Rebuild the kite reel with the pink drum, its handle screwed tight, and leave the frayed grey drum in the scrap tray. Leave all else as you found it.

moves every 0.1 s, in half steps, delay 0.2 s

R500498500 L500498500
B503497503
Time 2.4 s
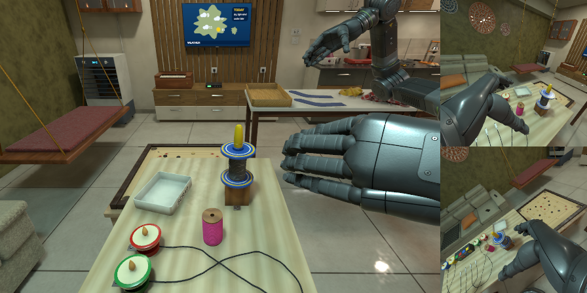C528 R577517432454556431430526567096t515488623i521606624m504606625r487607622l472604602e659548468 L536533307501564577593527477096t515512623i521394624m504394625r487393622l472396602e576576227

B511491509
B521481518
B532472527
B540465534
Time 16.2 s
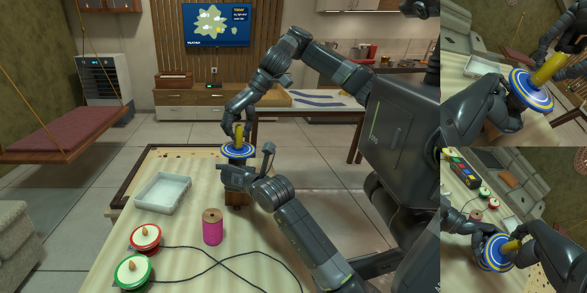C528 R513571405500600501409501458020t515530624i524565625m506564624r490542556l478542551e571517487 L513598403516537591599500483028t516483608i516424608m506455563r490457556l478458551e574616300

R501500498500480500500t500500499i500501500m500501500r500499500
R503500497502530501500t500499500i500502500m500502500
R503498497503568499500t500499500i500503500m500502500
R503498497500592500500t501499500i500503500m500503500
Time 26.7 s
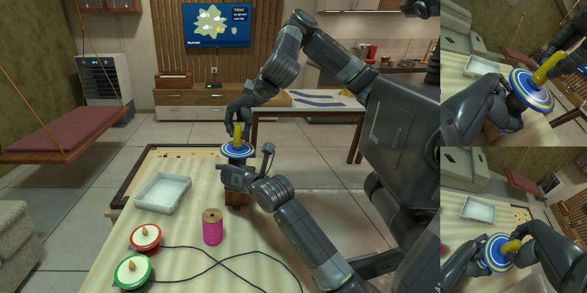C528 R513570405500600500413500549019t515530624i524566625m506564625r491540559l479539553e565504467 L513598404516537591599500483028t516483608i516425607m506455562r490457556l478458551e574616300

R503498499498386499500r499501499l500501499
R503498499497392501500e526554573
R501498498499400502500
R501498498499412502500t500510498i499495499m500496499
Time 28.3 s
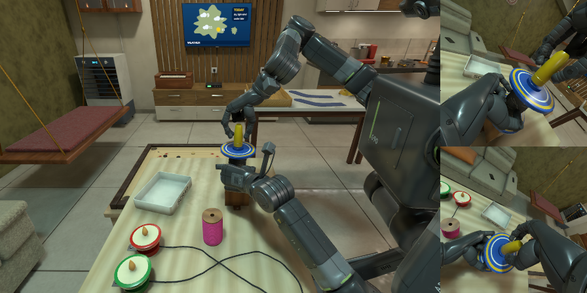C528 R513570405500600499408501539030t515524624i524570625m506569625r490541558l478540553e565505468 L513598404516537591599500483028t516483608i516425607m506455562r490457556l478458551e574616300

R504498502501622498500m500501500r500500502l500500502
R502498501501624498500r500500502l500500502e476512412
R502498501500622500500t500504500i500496500m500496500r500500504l500500503
R502496501502622501500t500510500i500491500m500490500
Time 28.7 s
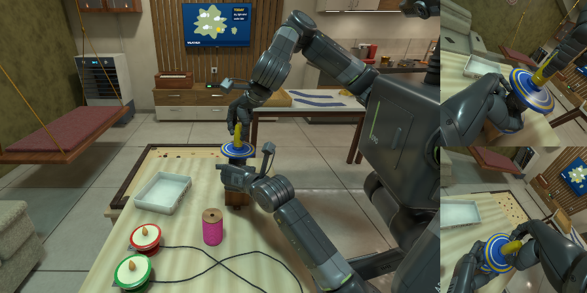C528 R513570405500600499477501597032t515523624i524571625m506571625r490540563l478539557e557504445 L513598404516537591599500483028t516483608i516425607m506455562r490457556l478458551e574616300

R504498502500602500500t500506500i500494500m501495500e482530463
R504498502500562500500t500505499i500498499m500498499r500500499
Rt502510497i499497499m500497498r500500497l501500498
Rt503515495i499494498m500494497
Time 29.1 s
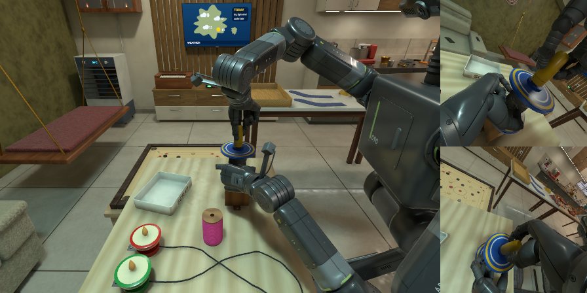C528 R513570405500600500550500587022t514528625i524565625m506565625r490540566l478539559e554509436 L513598404516537591599500483028t516483608i516425607m506455562r490457556l478458551e574617301

Rr500500497l501501497
R501498503500496500500i499492498m500493498r500500497
R501498503500462500500i498492498l501501498
R503498503500418500500r500500497l500500498
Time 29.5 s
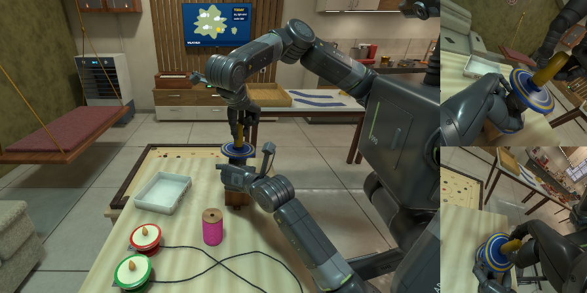C528 R513570405500600500553500585020t515530624i524566625m506565624r490540563l479540557e554509436 L513598404516537591599500483028t516483608i516425607m506455562r490457556l478458551e574617301

R503498503500388500500m500495498l500500498
R503498503500378500500
R501498503500378500500r500501497l500501498
R501498503498378499500
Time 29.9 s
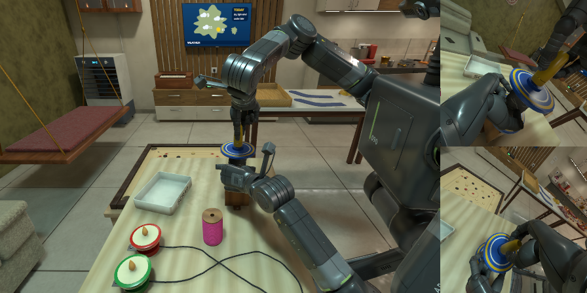C528 R513570405500600500501500600020t516530624i523566625m506564624r490540560l479540554e557504443 L513598403516537591599500483028t516483608i516425607m506455562r490457556l478458551e574617301

R501498503498378499500
R502498501498376499500t500514496r500501499l500501498
R502498501499378502500
R502500501499378502500
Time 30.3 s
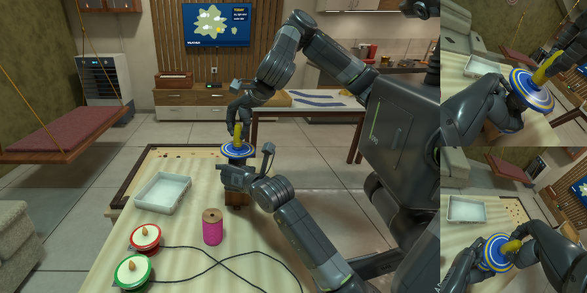C528 R513570405501600500426500568020t516530624i523565625m506564624r490541557l478541552e563503462 L513598404516537591599500483028t516483608i516425607m506455562r490457556l478458551e573617300

R502500501500380500500r499501499
R503498499500384500500e534552590
R503498499500392500500
R503498499498400499500
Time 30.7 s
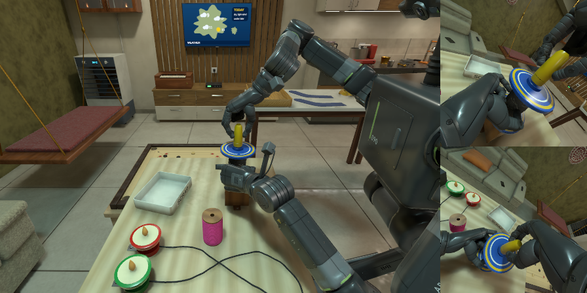C528 R513570406500600500400500502020t515530624i523565625m506564624r490542556l478542551e568510478 L513598404516537591599500483028t516483608i516425607m506455562r490457556l478458551e573617300

R501498498498410499500t501511498i500495499m500496499r500501500
R501500498499440502500t500504500i500498500m500499500r500501500
R503500499499480502500t500499500i500501500m500501500r500499500
R503500497500530500500i499502500m500502500r500499500e505474494
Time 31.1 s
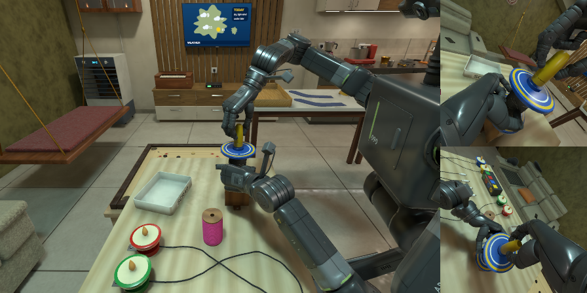C528 R513570406501600500425500434020t515529624i524565625m506564624r490543556l478542551e571522490 L513598404516537591599500483028t516483608i516425607m506455562r490457556l478458551e574617300

R503500499503568499500t500499499i500502500m500502500
R503498499502592501500t500498500i500503500m500503500
R503498499502604501500t501498500
R503496499500610500500m500502500
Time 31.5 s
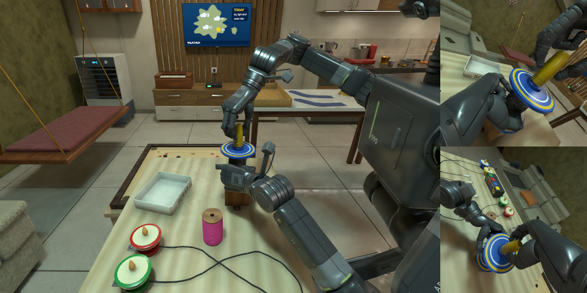C528 R513570406501600500412501453025t515527624i523567625m506566625r490542556l478542551e571515486 L513598404516537591599500483028t516483608i516425607m506455562r490457556l478458551e574616300

R500496500500616500500t500498500i500501500m500502500r500498502l500499501e467444402
R500496500502622501500t500498500i500501500r500499506l501498505
R502496501502624501500t500498500r500500505l500498504
R502496501502622501500i500501500m500501500r500500504l501499506
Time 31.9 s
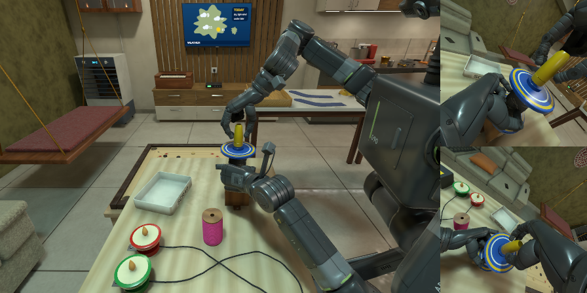C528 R513570405501600499401501516029t515525624i524569625m506569625r490541556l478542551e567507474 L513598404516537591599500483028t516483608i516425607m506455562r490457556l478458551e574617300

R502498501502622501500r500500502
R504498500503624499500r500500502l501499504e468508400
R504498500501622498500r500500502l500500502
R504496502500622500500t500503500i500497500m500497500r500500503e481512421
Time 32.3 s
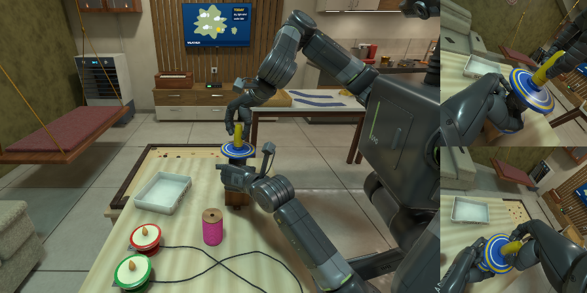C528 R513570405499600499455500589032t515524624i524571625m506570625r490541563l479540558e559503449 L513598404516537591599500483028t516483608i516425607m506455562r490457556l478458551e574617300

R501498503500622500500t500509500i500491500m500492500e476532445
R502496501500608500500m500492501e479530458
R504500502500564500500t500504500i500498500m500499500
R503498503500512500500t502509497i499498498m500498498r500500497l501500498
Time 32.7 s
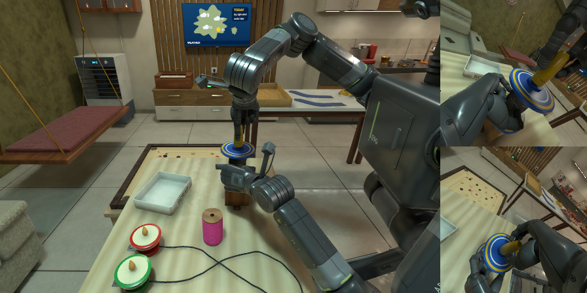C528 R513570405500600500527500596025t515527624i524567625m506567625r490541565l478539559e556506439 L513598404516537591599500483028t516483608i516425607m506455562r490457556l478458551e574616300

R504500502500448500500t503514496i499495498m500495497
R503500503500404500500i499494498r500500497l501500497e521466527
R503498503499382502500t501513496i499492498m500494498r500500497
R503498503500378500500t500513496l501500498
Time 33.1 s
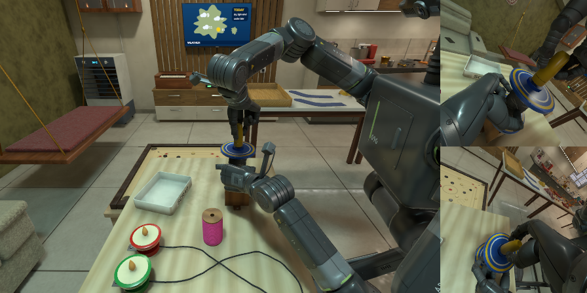C528 R513570405500600500541500591020t516530624i524566625m506565624r490541564l479539558e554508437 L513598404516537591599500483028t516483608i516425607m506455562r490457556l478458551e574616300

R501500503500378500500r500500497l500500498
R499500502500378500500l500500498
R501498503500378500500r500501497l500500498
R501498503500378500500
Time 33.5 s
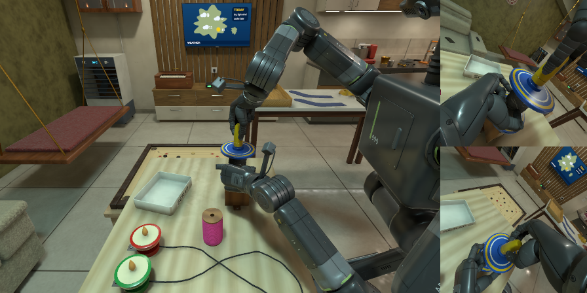C528 R513570405500600500462500592019t516530624i524565625m506564624r490540561l479540555e560501448 L513598404516537591599500483028t516483608i516425607m506455562r490457556l478458551e574616300

R502500501500378500500r500501498l500501498
R502500501498382499500
R502500501498384499500e534550599
R502500501500388500500t500510497i499495499m500496499r500501499
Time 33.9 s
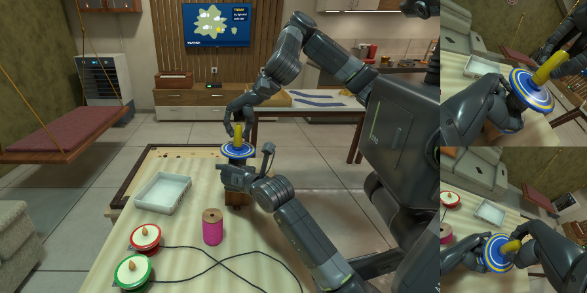C528 R513570405500600500406500533019t516530624i524565625m506564624r490541558l479540553e566504469 L513598404516537591599500483028t516483608i516425607m506455562r490457556l478458551e574616300

R503500499499394502500t500504500i500498500m500499500r500501500
R503500499497400501500t500499500i500501500m500501500r500500501
R501498498497422501500t500499500i500501500m500501500r500499501
R501498498500454500500t500498500i500502500m500502500
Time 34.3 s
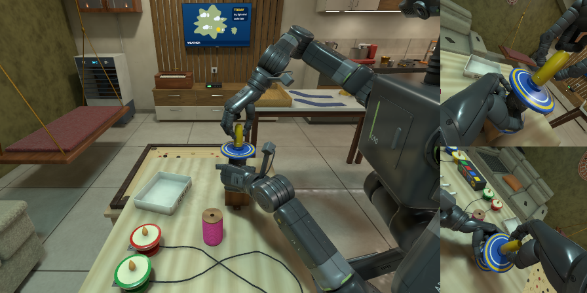C528 R513570406500600501412500452021t515529624i524565625m506565625r490542557l478541552e572517488 L513598404516537591599500483028t516483608i516425607m506455562r490457556l478458551e574616300

R501498498500484500500t500498500i500503500m500502500
R503498499t500498500m500503500
hold
R502498501500504500500
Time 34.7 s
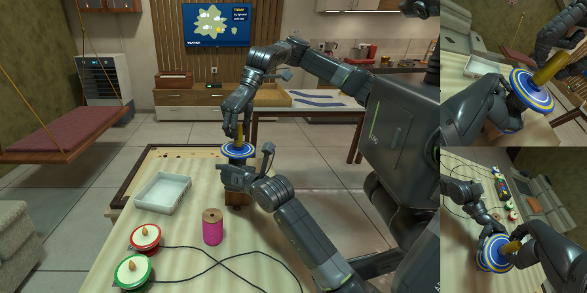C528 R513570405500600500429500429026t516526624i524568625m506567625r490541558l478541552e571521490 L513598404516537591599500483028t516483608i516425607m506455562r490457556l478458551e574616300

R502498501500532500500t500498500i500501500m500501500r500500502l500499503
R504498500500566500500m500501500r500500504e504448476
R505498498502590501500i500501500r500499503
R503498499502602501500r500500502l500500502
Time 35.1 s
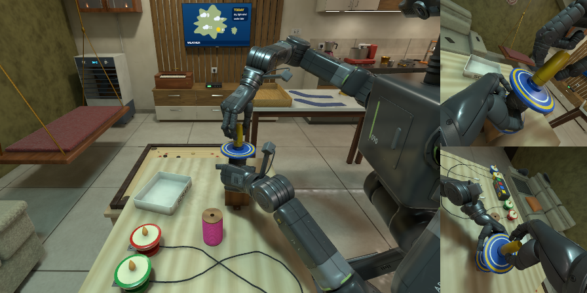C528 R513570406500600500421500439030t515525624i524570625m506569625r490541559l478540554e572517488 L513598404516537591599500483028t516483608i516425607m506455562r490457556l478458551e574616300

R501498498500610500500t500499500m500501500r500500502
R500498500500616500500r500500502l500500502e468446405
R500496500500622500500r500500502
R502496501502624501500r500500502l501500502
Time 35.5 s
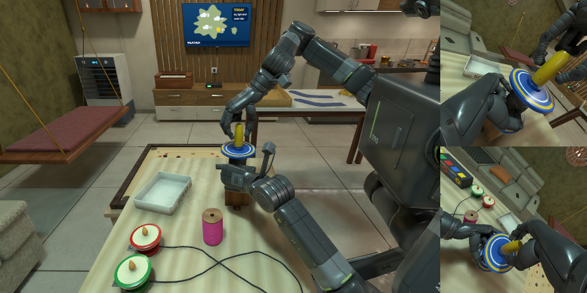C528 R513570406500600500400500494031t515524624i524570625m506570625r490541562l478540556e570508479 L513598404516537591599500483028t516483608i516425607m506455562r490457556l478458551e574616300

R503496499502624501500r500500502e466480386
R504498500500624500500l500500502
R504498500501622498500r500500501l500500501
R504498502501622498500
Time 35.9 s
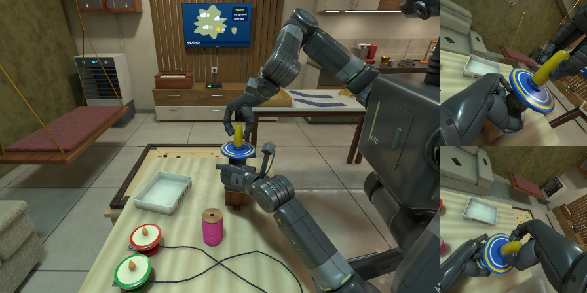C528 R513570406499600500436500577032t515523624i524570625m506571625r490541565l479540558e561501453 L513598404516537591599500483028t516483608i516425607m506455562r490457556l478458551e573617301

R502500501500622500500t500503500i500497500m500498500l501500501e471528428
R502498501500622500500t500508500i500492500m500492500
R502498501500612500500t500511500i500490500m500489500
R504498502500570500500t500503500i500499500m500499500
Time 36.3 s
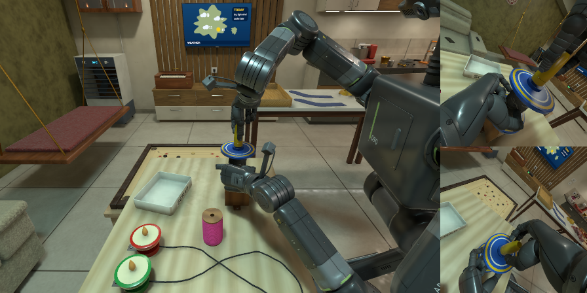C528 R513570405500600500504500600031t515524624i524570625m506570625r490541566l479539559e557505441 L513598404516537591599500483028t516483608i516425607m506455562r490457556l478458551e574617301

R504500502500518500500t501507498i499498499m500500499r500500498l500500498
R504500502499454502500t502513496i498496498m500497498r500500497
R503500503499406502500t502514496i498494498m500495498l500500497
R503498503500382500500t502515496i499491498m500494498r500500497
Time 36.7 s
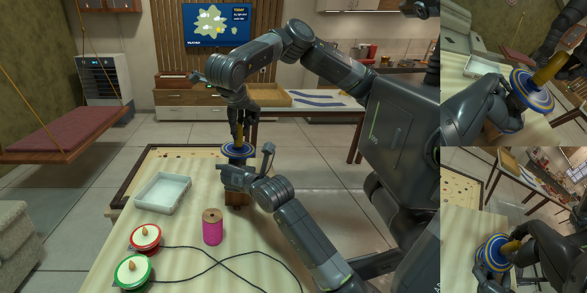C528 R513570405500600500552500586022t514528625i524565625m506566625r490541565l479539559e554509436 L513598404516537591599500483028t516483608i516425607m506455562r490457556l478458551e574617300

R503498503500376500500t501514496r500500497l501500498e528466561
R501498503500378500500l501501498
R501498503500378500500r499500497l500501498
R502500501500378500500
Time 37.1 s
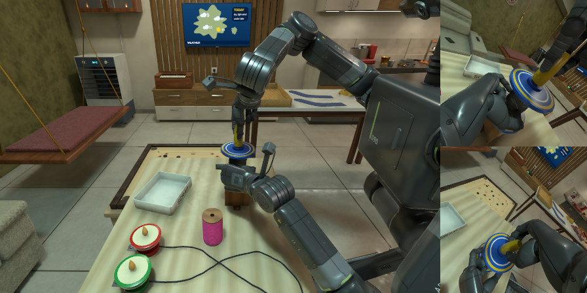C528 R513570405500600500473500596020t516530624i524565625m506564624r491540561l479540556e559502448 L513598403516537591599500483028t516483608i516425607m506455562r490457556l478458551e574616300

R502500501500378500500r500501497l500500498
R502500501500380500500
R502500501500380500500r500501498l500501498
R502500501498382499500
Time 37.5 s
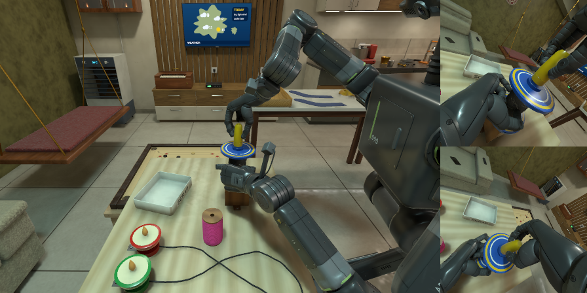C528 R513570405500600500411500545019t516530624i524565625m506564624r490541558l479540553e565504468 L513598404516537591599500483028t516483608i516425607m506455562r490457556l478458551e574616300

R502500501498386499500
R502500501500394500500r500501499l500501499
R501500498500402500500
R501498498498418499500t500509498i499495499m500497500
